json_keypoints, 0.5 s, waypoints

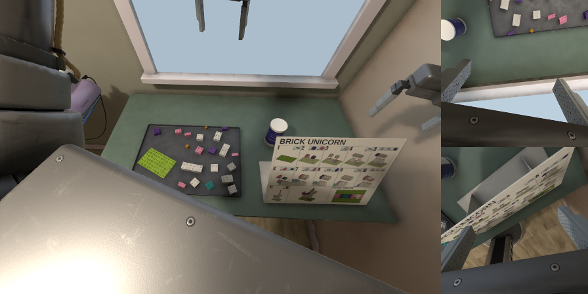R 543 -287 387, 0 0 -100, 0 -100 0, 110. L 592 225 482, 0 0 -100, 0 100 0, 110. Head 23 58. Camera 113 26 694, 48 20 -85, 39 -92 0
{"right": {"points": [543.3, -287.1, 507.0, 543.2, -222.1, 387.0, 543.2, -352.1, 387.0]}, "left": {"points": [591.7, 225.2, 602.0, 591.6, 290.2, 482.0, 591.6, 160.2, 482.0]}, "head": [0.398, 1.019]}

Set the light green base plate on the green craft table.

{"left": {"points": [497.0, 292.3, 470.3, 529.7, 348.5, 350.3, 462.9, 237.0, 350.3]}, "head": [0.399, 1.019]}
